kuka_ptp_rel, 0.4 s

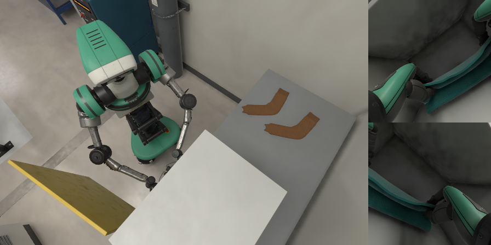R joints 57 27 -66 62 -58 -25 118, 760 -140 874, 77 12 -62, 61 9 78, 3, tips 17 35 125, 22 53 127, 7 53 126, -13 48 122, -27 49 109. L joints 68 16 -91 66 -31 -62 110, 718 48 873, 78 9 -62, -62 -7 -78, 2, tips 16 -35 125, 22 -52 126, 3 -51 126, -13 -47 122, -28 -49 109. Torso joints 248. Base. Camera 772 -37 1993, -35 20 -91, 58 81 -5

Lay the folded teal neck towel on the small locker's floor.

R: PTP_REL {A1 -1.03, A2 2.13, A3 -1.09, A4 3.21, A5 7.20, A6 -0.42, A7 -5.76}
R: GRIP(0.6)
L: PTP_REL {A1 -1.48, A2 0.58, A3 0.52, A4 2.08, A5 2.14, A6 -0.48, A7 -1.99}
L: GRIP(0.0)
